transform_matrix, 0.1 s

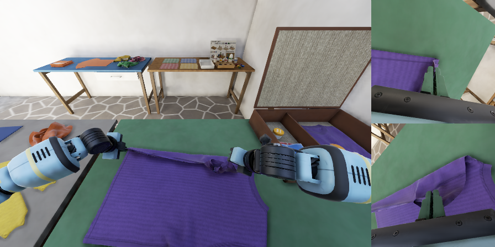R 447 -186 939, 55 17 -82, -24 -91 -35, 3. L 557 316 863, 49 0 -87, 87 2 49, 3. Base. Head 0 41. Camera 168 0 1378, 75 0 -66, 0 -100 0
right matrix: 0.799 -0.238 0.551 0.447 -0.387 -0.907 0.169 -0.186 0.460 -0.348 -0.817 0.939; gripper: 0.003
left matrix: -0.013 0.871 0.491 0.557 1.000 0.018 -0.005 0.316 -0.013 0.491 -0.871 0.863; gripper: 0.003
base: 0.000 0.000 0.000
head: 0.000 0.721

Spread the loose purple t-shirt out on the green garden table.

right matrix: 0.815 -0.250 0.523 0.417 -0.387 -0.907 0.169 -0.184 0.432 -0.339 -0.836 0.915
left matrix: -0.012 0.849 0.528 0.549 1.000 0.022 -0.012 0.317 -0.022 0.528 -0.849 0.856; gripper: 0.000
head: 0.000 0.719
